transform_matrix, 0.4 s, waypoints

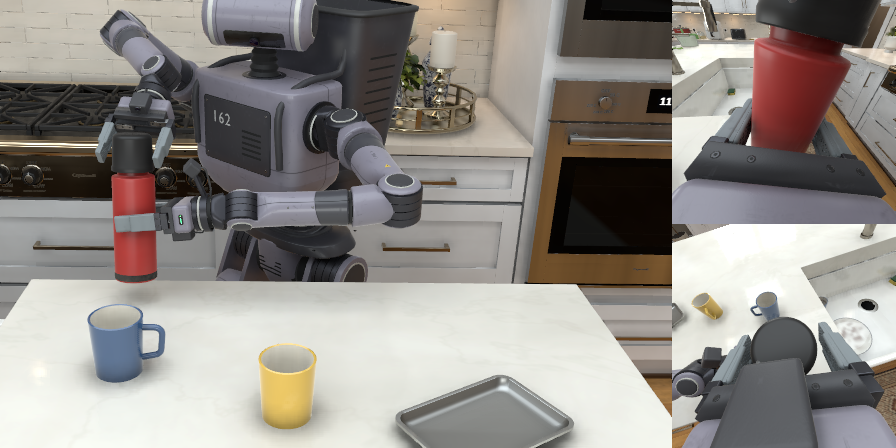R 538 161 272, 71 48 -52, 56 -83 2, 94. L 548 163 154, 63 -76 -13, -77 -61 -17, 76. Camera 1319 1338 722, -70 -61 -38, -67 74 4
right matrix: 0.417 0.565 0.712 0.538 0.303 -0.825 0.477 0.161 0.857 0.017 -0.515 0.272; gripper: 0.094
left matrix: -0.047 -0.772 0.634 0.548 -0.209 -0.613 -0.762 0.163 0.977 -0.168 -0.133 0.154; gripper: 0.076

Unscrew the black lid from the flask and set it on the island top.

right matrix: 0.427 0.535 0.729 0.538 0.270 -0.845 0.462 0.161 0.863 -0.001 -0.505 0.272
left matrix: 0.078 -0.756 0.650 0.532 -0.070 -0.655 -0.753 0.145 0.995 0.013 -0.104 0.154; gripper: 0.067
